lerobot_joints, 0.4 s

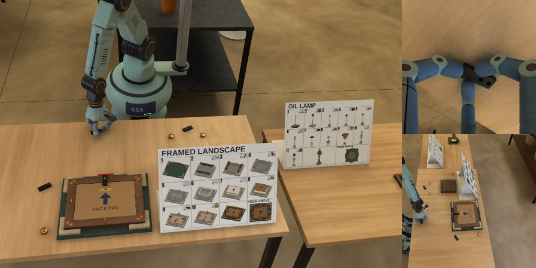R joints 33 20 134 14 19 25, 267 -192 3, 0 0 -100, 32 -95 0, 18, tips 0 -17 131, 15 7 133, -16 8 133. Torso joints 266. Base. Camera 1634 -71 1221, -72 18 -67, 17 98 8
{"j1.pos": 33.4, "j2.pos": 19.6, "j3.pos": 134.3, "j4.pos": 13.9, "j5.pos": 19.3, "j6.pos": 25.2, "grip.pos": 13, "thumb_x.pos": 0.0, "thumb_y.pos": -16.7, "thumb_z.pos": 131.1, "index_x.pos": 15.3, "index_y.pos": 7.5, "index_z.pos": 132.8, "middle_x.pos": -15.8, "middle_y.pos": 7.6, "middle_z.pos": 133.1, "t1.pos": 266.3, "forward.pos": 0.0, "left.pos": 0.0, "turn_left.pos": 0.0}

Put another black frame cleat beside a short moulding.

{"j1.pos": 32.3, "j2.pos": 16.5, "j3.pos": 132.8, "j4.pos": 11.1, "j5.pos": 23.8, "j6.pos": 24.8, "grip.pos": 2, "thumb_x.pos": 0.0, "thumb_y.pos": -13.3, "thumb_z.pos": 129.7, "index_x.pos": 5.4, "index_y.pos": 3.2, "index_z.pos": 126.2, "middle_x.pos": -5.7, "middle_y.pos": 3.3, "middle_z.pos": 126.5, "t1.pos": 266.3, "forward.pos": 0.1, "left.pos": -0.1, "turn_left.pos": 0.0}
